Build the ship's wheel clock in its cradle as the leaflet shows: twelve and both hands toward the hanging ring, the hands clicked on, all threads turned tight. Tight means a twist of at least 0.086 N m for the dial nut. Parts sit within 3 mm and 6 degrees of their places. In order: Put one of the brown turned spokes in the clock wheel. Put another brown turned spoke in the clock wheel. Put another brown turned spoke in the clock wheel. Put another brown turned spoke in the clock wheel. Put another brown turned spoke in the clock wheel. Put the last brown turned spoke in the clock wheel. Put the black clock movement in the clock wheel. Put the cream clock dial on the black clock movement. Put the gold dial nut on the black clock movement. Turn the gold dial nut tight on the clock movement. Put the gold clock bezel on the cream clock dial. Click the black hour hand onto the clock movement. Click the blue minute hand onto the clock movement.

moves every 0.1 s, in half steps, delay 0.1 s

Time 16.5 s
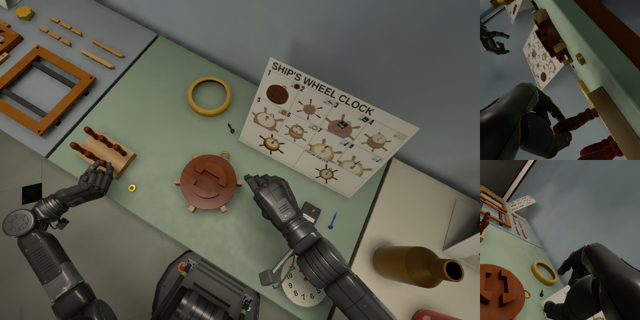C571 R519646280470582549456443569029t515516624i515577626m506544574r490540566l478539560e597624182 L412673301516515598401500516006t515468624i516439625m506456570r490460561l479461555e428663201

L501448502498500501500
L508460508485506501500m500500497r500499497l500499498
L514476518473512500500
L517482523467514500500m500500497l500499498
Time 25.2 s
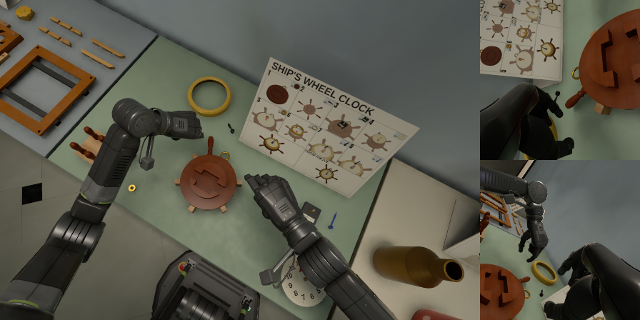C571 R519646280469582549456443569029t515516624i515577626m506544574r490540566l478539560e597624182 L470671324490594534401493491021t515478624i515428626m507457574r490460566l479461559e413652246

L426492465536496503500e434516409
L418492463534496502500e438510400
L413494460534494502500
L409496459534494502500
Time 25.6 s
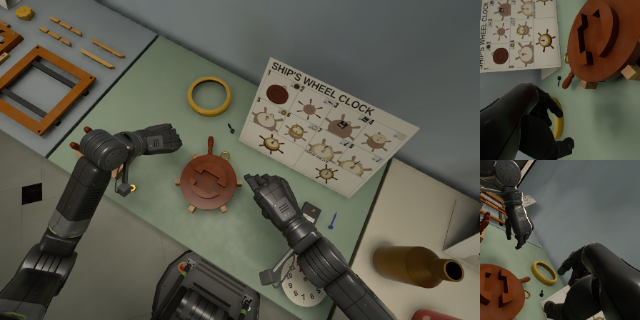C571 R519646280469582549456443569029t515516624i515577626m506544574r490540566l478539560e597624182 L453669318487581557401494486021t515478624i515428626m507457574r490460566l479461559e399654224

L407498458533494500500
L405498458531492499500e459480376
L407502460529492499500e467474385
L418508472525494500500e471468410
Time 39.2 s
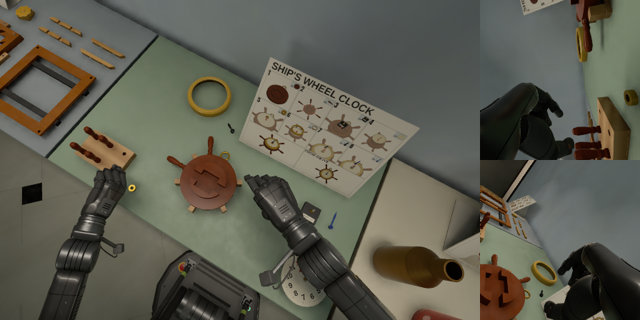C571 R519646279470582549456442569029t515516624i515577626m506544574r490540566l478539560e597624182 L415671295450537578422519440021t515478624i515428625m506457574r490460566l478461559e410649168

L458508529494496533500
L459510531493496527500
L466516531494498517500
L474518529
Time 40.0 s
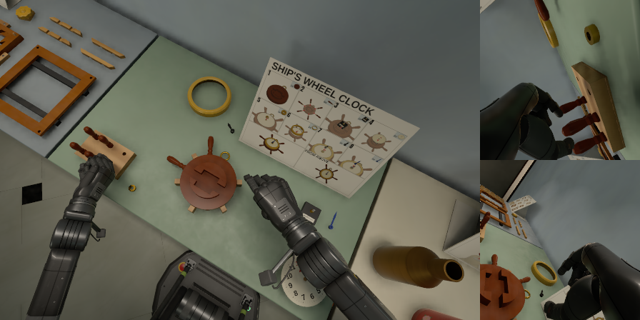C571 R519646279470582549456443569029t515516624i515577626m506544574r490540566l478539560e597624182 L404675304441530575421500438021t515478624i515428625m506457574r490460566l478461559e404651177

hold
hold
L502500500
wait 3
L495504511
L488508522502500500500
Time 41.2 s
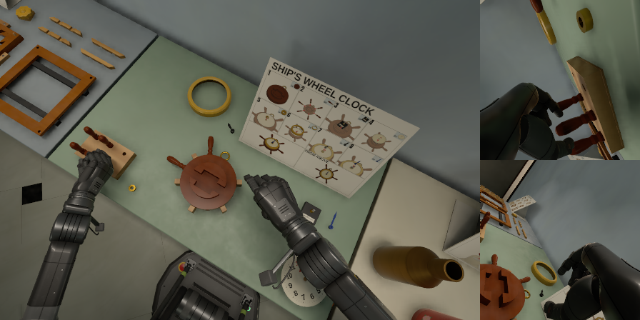C571 R519646279470582549456443569029t515516624i515577626m506544574r490540566l478539560e597624182 L401677309441529575421500438021t515478624i515428625m506457574r490460566l478461559e402652182

hold
Lt500497500i499502500
Lt500494500i499504500
Li500504500
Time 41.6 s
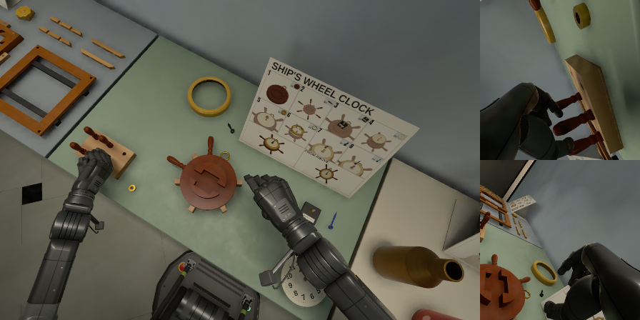C571 R519646279470582549456443569029t515516624i515577626m506544574r490540566l478539560e597624182 L401677309441529575421500438016t515474624i515430625m506457574r490460566l478461559e402652182

Lt500496500i500505500
Lt500496500i500505500
Lt500496500i500505500
Lt500496500i500505500
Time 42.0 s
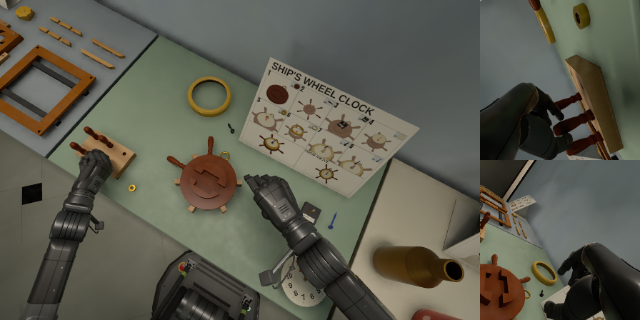C571 R519646279470582549456443569029t515516624i515577626m506544574r490540566l478539560e597624182 L401677309441529575421500438010t515470624i515435625m506457574r490460566l478461559e402652182

Lt500496500i501505500
Lt500496500i501505500
Lt500497499i500504499
Lt501493497i501508497m500500498r500500498l501500498
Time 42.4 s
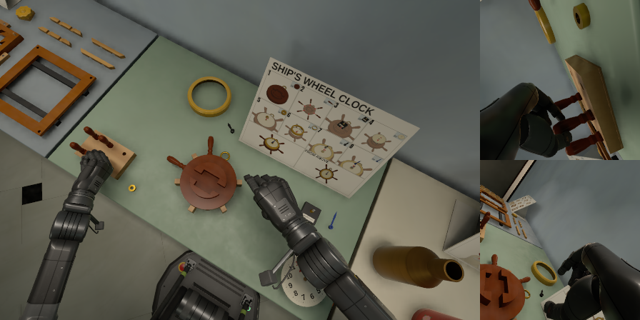C571 R519646279470582549456443569029t515516624i515577626m506544574r490540566l478539560e597624182 L401677309441529575421500438007t515469625i515437626m506457574r490460566l478461559e402652182

Lt501489496i502511496m500500497r500500497
L502494500m500500497r500500497l501499497
L502476500t501488497m500500497r500500497
L502458500m500500497r500500497l500500498
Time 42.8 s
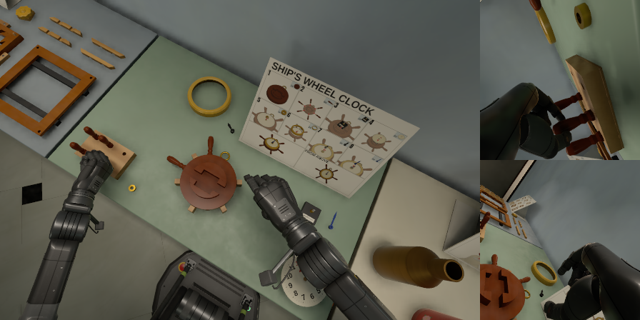C571 R519646279470582549456443569029t515516624i515577626m506544574r490540566l478539560e597624182 L401674309441529575421500438006t515468624i516439625m506456570r490460562l479460556e401652182

L502448500t501489497i501510497m500500497r500500497l500500498
L504448499
L519452488496488493500m500500497r500499497l500499498
L535460476492474484500
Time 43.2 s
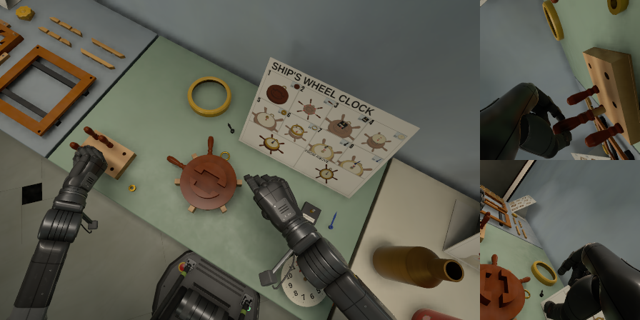C571 R519646279470582549456443569029t515516624i515577626m506544574r490540566l478539560e597624182 L402665308439531573423501436006t515468624i516438625m507456567r490460559l479460554e400651182

L547464470491468479500e598540495
L548468471491470477500m500500497r500499498l500499498e581530504
L544472472494470476500e564522510
L539478475494470476500e552516515
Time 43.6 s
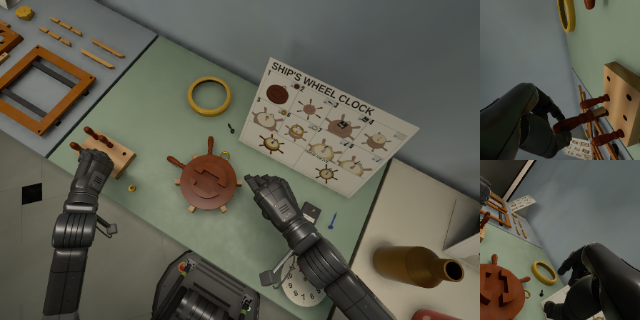C571 R519646279470582549456442569029t515516624i515577626m506544574r490540566l478539560e597624182 L411659301431546556440508420006t515468624i516438625m507456564r490459557l478458552e417658182

L539482475494470474500m500499499r499499499e543514517
L537486474494472474500e536512519
L537492474495474472500e529510517
L537494474495474472500e520508517
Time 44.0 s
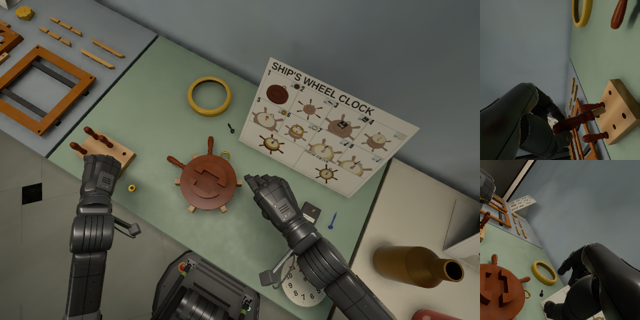C571 R519646279470582549456443569029t515516624i515577626m506544574r490540566l478539560e597624182 L419657295432562540460515409006t515468624i516438625m507455563r490458556l478458551e425660185

L535500474495474470500e515506516
L535504476497476470500e509504515
L533508475498476468500e503504511
L531510477499478469500e496502509
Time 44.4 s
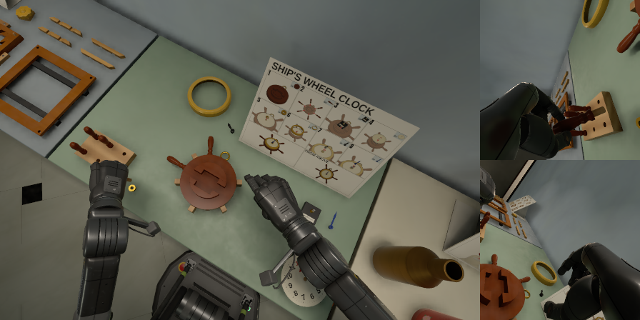C571 R519646279470582549456442569029t515516624i515577626m506544574r490540566l478539560e597624182 L427659288442577527481519404006t515468624i516438625m507455563r490458556l478458551e427661188

L531514477500478467500e491500504
L529518476500478467500e485498501
L529522476500478467500e481496495
R500500500 L526524478502480467500e476494490
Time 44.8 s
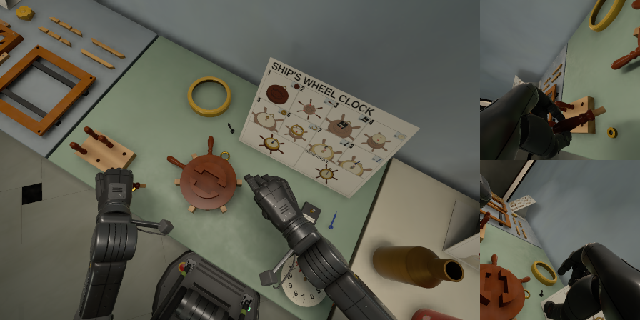C571 R519646279470582549456442569029t515516624i515577626m506544574r490540566l478539560e597624182 L434663283458589519502522402006t515468624i516438625m507455563r490458556l478458551e424661188

L526528480504482466500e471490485
L526532478505482464500e466488481
L524534477504482466500e462486480
L522536479505482464500e458482479
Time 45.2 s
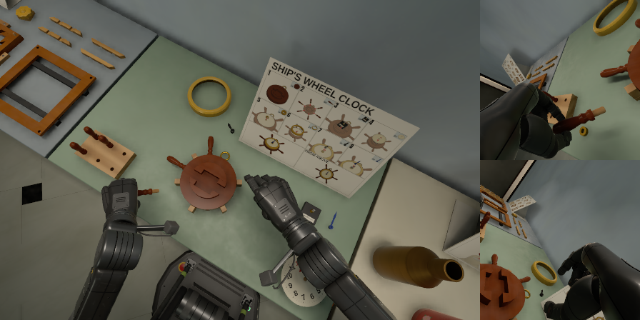C571 R519646279470582549456442569029t515516624i515577626m506544574r490540566l478539560e597624182 L441671278482597518523522405006t515468624i516438625m507455563r490458556l478458551e417658184

L522538479507482465500e456480477
L522542479507482465500e454478476
L523544481509484465500e454474478
L521546481509484465500e455474481
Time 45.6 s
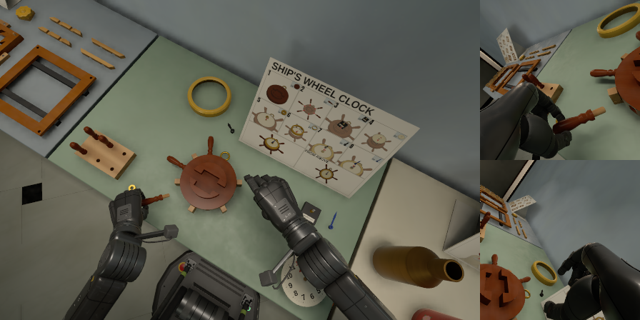C571 R519646279470582549456442569029t515516624i515577626m506544574r490540566l478539560e597624182 L446679274502597522538520410006t515468624i516438625m507455563r490458556l478458551e407654179

L520542484508486469500e464478487
L524540487507488473500e475486492
L523524499504492483500e488496507
L519510507e496506517
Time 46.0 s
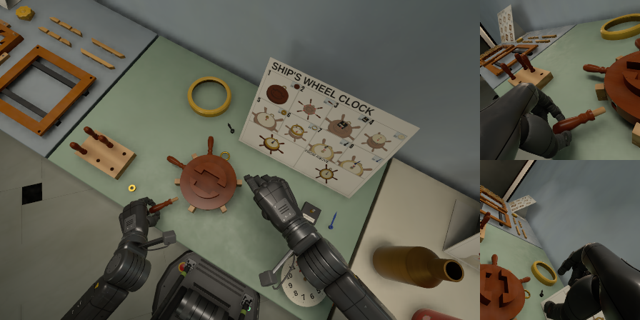C571 R519646279470582549456442569029t515516624i515577626m506544574r490540566l478539560e597624182 L451687272518594528549516415006t515468624i516438625m507455563r490458556l478458551e402651178

Le498506516
L503500503
hold
hold
hold
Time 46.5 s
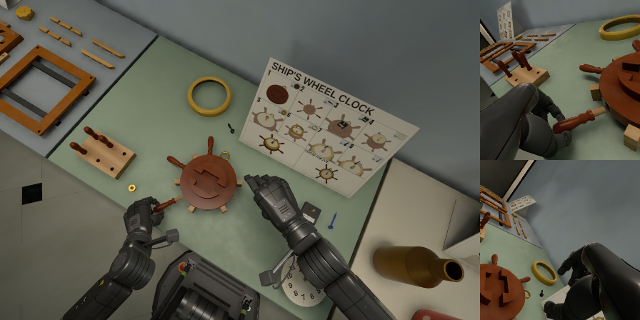C571 R519646279470582549456442569029t515516624i515577626m506544574r490540566l478539560e597624182 L452687272518594528550515415006t515468624i516438625m507455563r490458556l478458551e402651180

hold
L500500502
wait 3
L504498501500496500500e503504505
L508496502502494500500e503506511
L509498504502496500500e500506516
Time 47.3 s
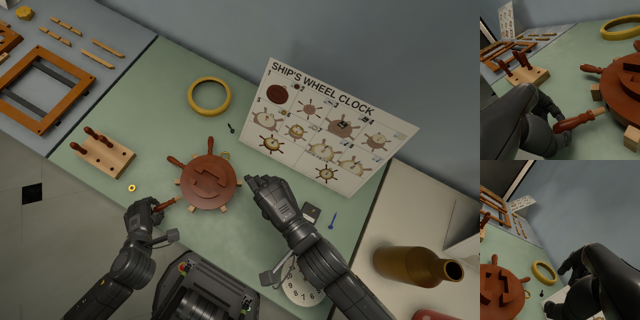C571 R519646279470582549456442569029t515516624i515577626m506544574r490540566l478539560e597624182 L453687273518594529552516416006t515468624i516438625m507455563r490458556l478458551e402652181

L509500506e495504519
L511498507e501506519
L513498507
hold
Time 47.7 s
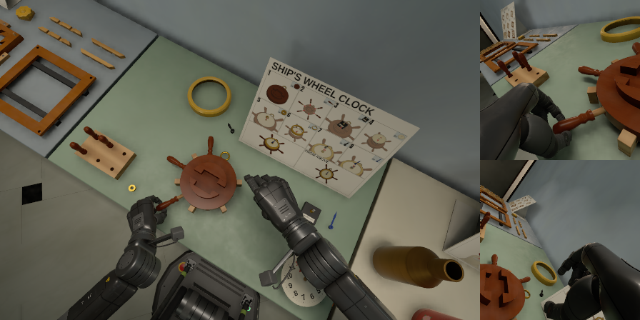C571 R519646279470582549456442569029t515516624i515577626m506544574r490540566l478539560e597624182 L455687274517594529552516416006t515468624i516438625m507455563r490458556l478458551e402653184

L503498503
hold
hold
L507500504t502489497i501510497r500499500
